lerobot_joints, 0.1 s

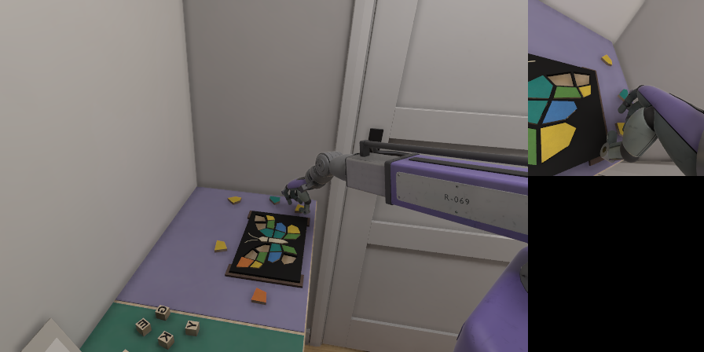R joints 10 74 110 6 -38 -13, 718 -97 36, -1 -3 -100, 100 -3 -1, 19, tips 17 22 105, 17 74 105, 7 37 86, -8 31 78, -18 32 70. Torso joints 701. Base. Camera 93 599 650, 66 -59 -47, -65 -76 2
{"j1.pos": 10.4, "j2.pos": 74.4, "j3.pos": 109.7, "j4.pos": 6.0, "j5.pos": -38.3, "j6.pos": -12.6, "grip.pos": 20, "thumb_x.pos": 17.2, "thumb_y.pos": 21.6, "thumb_z.pos": 104.8, "index_x.pos": 16.8, "index_y.pos": 74.0, "index_z.pos": 105.1, "middle_x.pos": 6.6, "middle_y.pos": 36.6, "middle_z.pos": 85.7, "ring_x.pos": -8.3, "ring_y.pos": 31.3, "ring_z.pos": 78.1, "little_x.pos": -17.7, "little_y.pos": 32.2, "little_z.pos": 69.7, "t1.pos": 701.0, "forward.pos": 0.0, "left.pos": 0.0, "turn_left.pos": 0.0}

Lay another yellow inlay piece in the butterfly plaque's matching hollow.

{"j1.pos": 16.4, "j2.pos": 74.2, "j3.pos": 146.7, "j4.pos": 24.9, "j5.pos": -44.1, "j6.pos": -43.6, "grip.pos": 20, "thumb_x.pos": 17.1, "thumb_y.pos": 22.1, "thumb_z.pos": 104.8, "index_x.pos": 16.8, "index_y.pos": 73.1, "index_z.pos": 105.0, "middle_x.pos": 6.6, "middle_y.pos": 36.5, "middle_z.pos": 86.4, "ring_x.pos": -8.4, "ring_y.pos": 31.2, "ring_z.pos": 77.1, "little_x.pos": -17.5, "little_y.pos": 32.4, "little_z.pos": 70.0, "t1.pos": 701.0, "forward.pos": 0.1, "left.pos": 0.0, "turn_left.pos": 0.0}
